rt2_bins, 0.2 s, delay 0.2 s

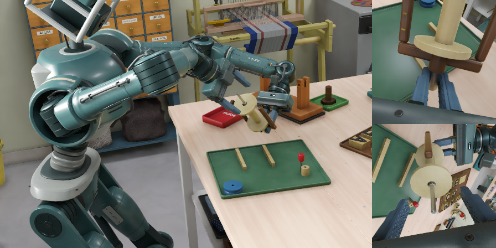R 472 55 213, 60 34 -72, 30 74 60, 82. L 533 157 63, -33 -71 -62, -88 47 -6, 15. Base. Camera 592 -1475 854, -17 89 -42, 99 14 -8

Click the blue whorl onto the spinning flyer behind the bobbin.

0 120 106 123 112 131 120 113 128 128 128 128 128 128 255 128 128 128
